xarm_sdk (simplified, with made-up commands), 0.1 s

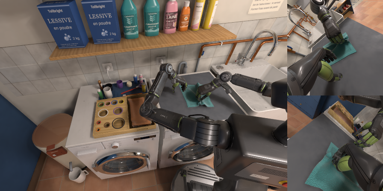R 462 155 45, 5 2 -100, -29 96 0, 0, tips 16 46 121, 18 62 126, 4 58 126, -13 52 122, -28 55 110. L 469 325 99, -1 -1 -100, -39 92 0, 54, tips 15 -12 124, 21 -81 126, 4 -82 125, -13 -82 122, -28 -84 109. Base. Camera -276 375 788, 67 20 -72, 24 -97 -5
right.set_servo_cartesian([461.8, 155.3, 45.2, 179.8, 2.9, -163.0])
right.set_gripper_position(0)
right.move_thumb(15.7, 46.2, 121.1)
right.move_index(18.1, 62.0, 126.0)
right.move_middle(3.9, 58.1, 125.6)
right.move_ring(-12.7, 52.5, 122.1)
right.move_little(-27.6, 54.7, 109.6)
left.set_servo_cartesian([468.6, 325.1, 98.5, -179.9, -0.6, -157.0])
left.set_gripper_position(481)
left.move_thumb(15.1, -12.1, 124.4)
left.move_index(20.7, -81.1, 125.6)
left.move_middle(4.0, -81.7, 125.4)
left.move_ring(-12.6, -82.5, 121.9)
left.move_little(-27.8, -83.9, 109.4)
base.move(0.0, 0.0, 0.0)

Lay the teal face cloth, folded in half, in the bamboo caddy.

right.set_servo_cartesian([450.8, 148.6, 45.2, 179.5, 2.2, -161.7])
right.move_thumb(19.8, 71.3, 107.0)
right.move_index(19.7, 39.5, 116.9)
right.move_middle(4.7, 48.3, 120.6)
right.move_ring(-12.7, 52.7, 122.0)
right.move_little(-27.5, 54.6, 109.6)
left.set_servo_cartesian([474.8, 312.9, 98.2, -179.8, -0.5, -157.0])
left.set_gripper_position(484)
left.move_thumb(15.2, -11.8, 124.4)
left.move_index(20.7, -81.7, 125.3)
left.move_middle(4.1, -81.7, 125.3)
left.move_ring(-12.7, -82.9, 121.8)
left.move_little(-27.8, -84.0, 109.4)
base.move(-0.1, 0.2, 0.0)
